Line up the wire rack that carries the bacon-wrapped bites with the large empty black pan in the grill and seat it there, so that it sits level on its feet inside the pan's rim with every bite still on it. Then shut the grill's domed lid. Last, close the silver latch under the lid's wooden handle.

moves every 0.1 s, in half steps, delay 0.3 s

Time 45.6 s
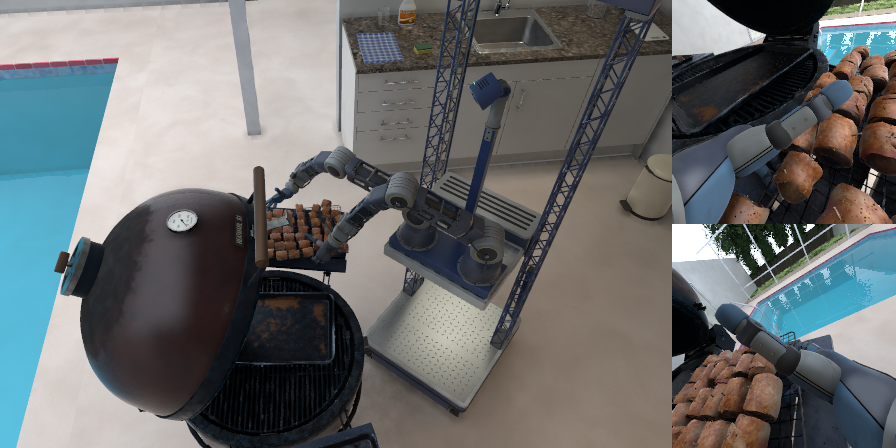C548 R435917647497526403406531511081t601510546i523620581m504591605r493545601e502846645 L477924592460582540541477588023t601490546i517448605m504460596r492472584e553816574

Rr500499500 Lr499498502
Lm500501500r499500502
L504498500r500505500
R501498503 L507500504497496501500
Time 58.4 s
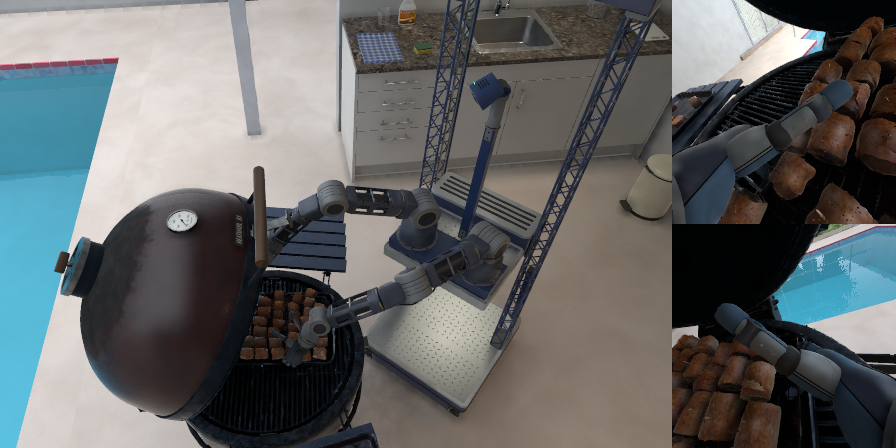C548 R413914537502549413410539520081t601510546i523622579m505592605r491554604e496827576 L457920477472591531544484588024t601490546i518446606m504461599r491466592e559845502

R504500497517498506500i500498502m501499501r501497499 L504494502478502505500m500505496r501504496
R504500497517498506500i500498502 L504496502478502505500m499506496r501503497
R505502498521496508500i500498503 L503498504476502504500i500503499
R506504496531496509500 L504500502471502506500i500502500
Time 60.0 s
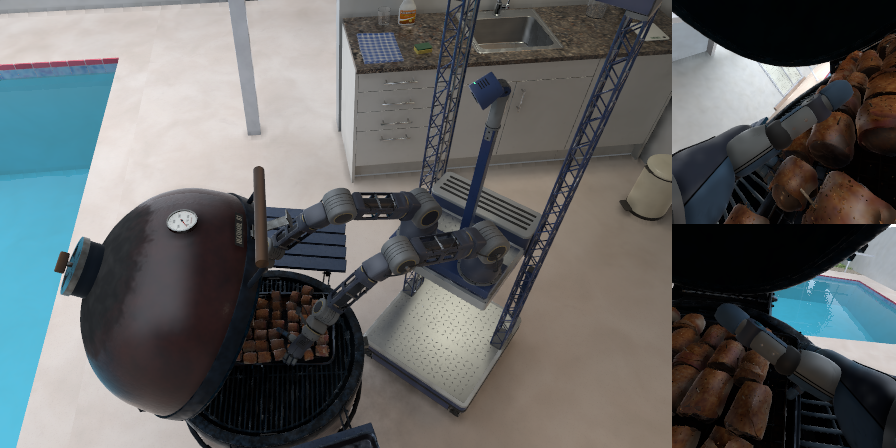C548 R414917538499580440406519527081t601510546i522621582m505592605r491554605e501823564 L457921475462592489547529583020t601490546i518451605m504464597r492471588e550837522

R505498513 L503494488
R503498517 L502494487
R503496517 L503492486
R504494520 L503492484
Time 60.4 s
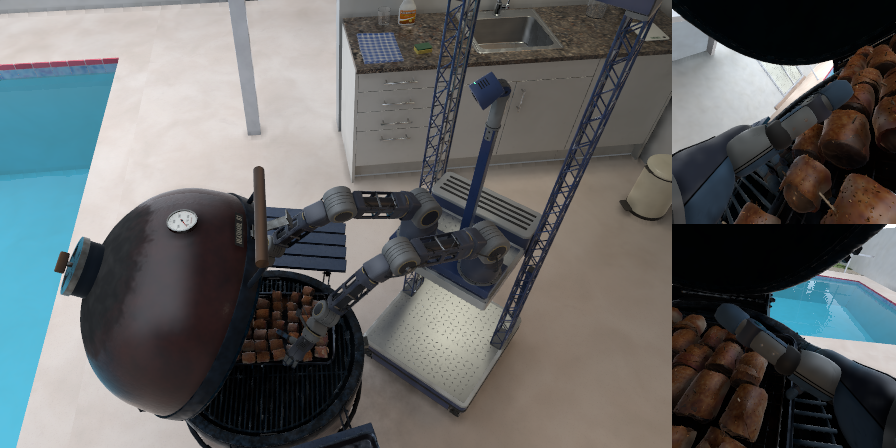C548 R414917541499580440406519527081t601510546i522621581m505592605r491554604e501822565 L457921472463592489547529584019t601490546i518450605m504466595r492470588e550837521

R504492515 L503490486
R502494510
hold
hold
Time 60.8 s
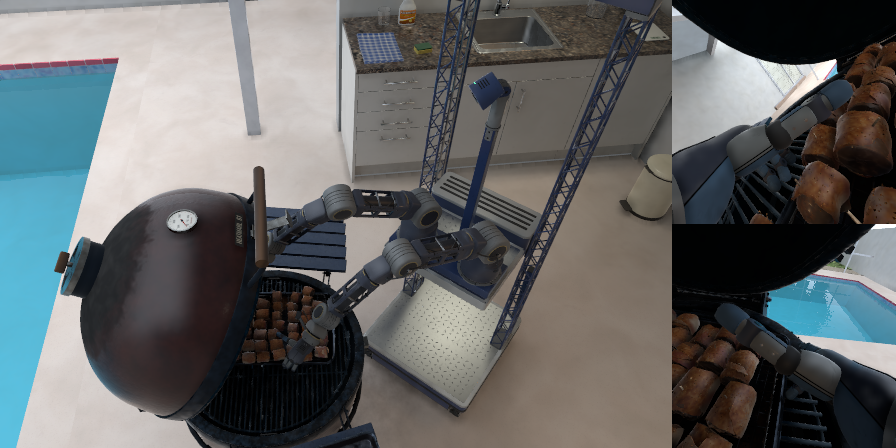C548 R414916544499580440406519527081t601510546i522621581m505592605r491554604e501821567 L457920469463592489547529584019t601490546i518450605m504466595r492470588e550838519

hold
hold
hold
hold
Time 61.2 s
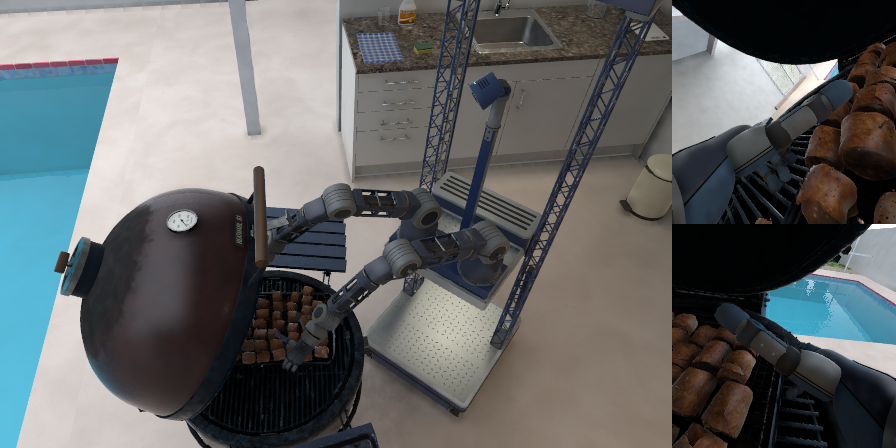C548 R414916545499580440406519527081t601510546i522621581m505592605r491554604e501821567 L457919468463592489547529584019t601490546i518450605m504466595r492470588e550838519

L501498503
hold
hold
hold
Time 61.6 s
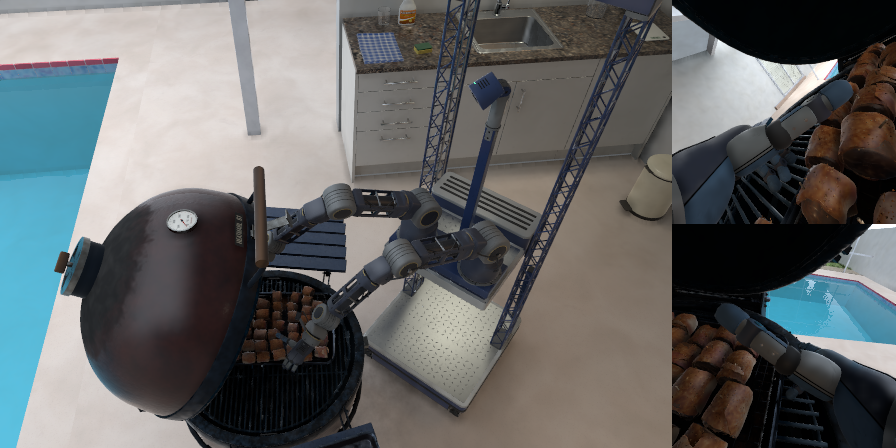C548 R414916544499580440406519527081t601510546i522621581m505592605r491554604e501821567 L457919468463592489547529584019t601490546i518450605m504466595r492470588e550838519

R532500502
R560502505
R567502504
R564502502
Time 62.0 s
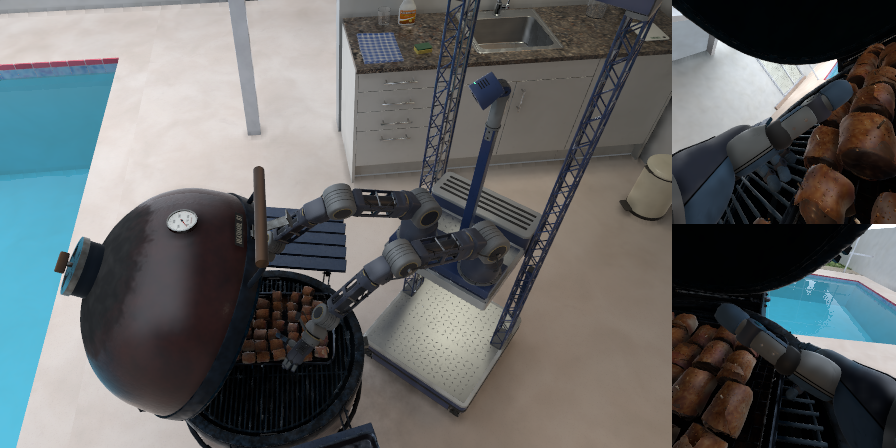C548 R416916545499580440406519527081t601510546i522621581m505592605r491554604e502820567 L457920469463592489547529584019t601490546i518450605m504466595r492470588e550838519

R563502499
R562502501
R569506500
R571508497
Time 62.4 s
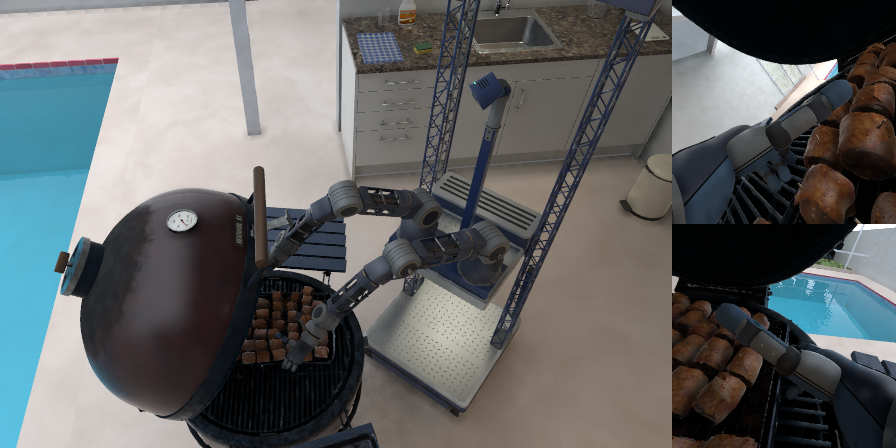C548 R430917545499580440406519527081t601510546i522621581m505592605r491554604e507814562 L457920469463592489547529584019t601490546i518450605m504466595r492470588e550838519

R553506492
R529502490
R512500488
R503498490
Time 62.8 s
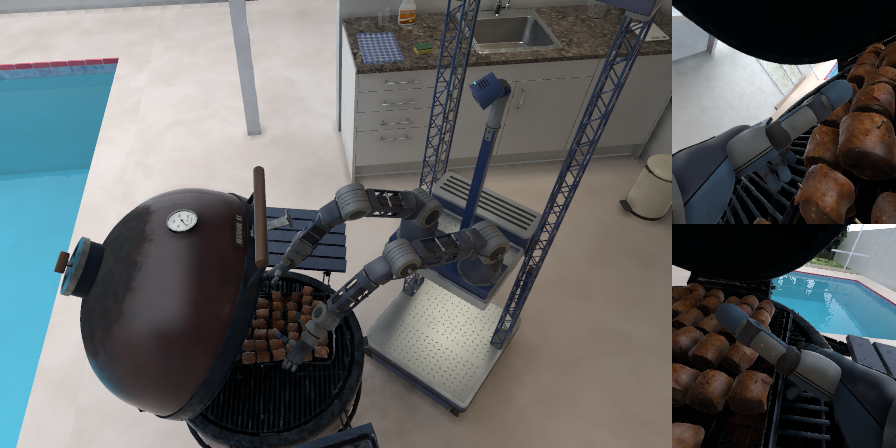C548 R443919544499580440406519527081t601510546i522621581m505592605r491554604e513811555 L457920469463592489547529584019t601490546i518450605m504466595r492470588e550838519

R501496489m500499500r500499500
R502496487
R502496487
R502498487r501498499
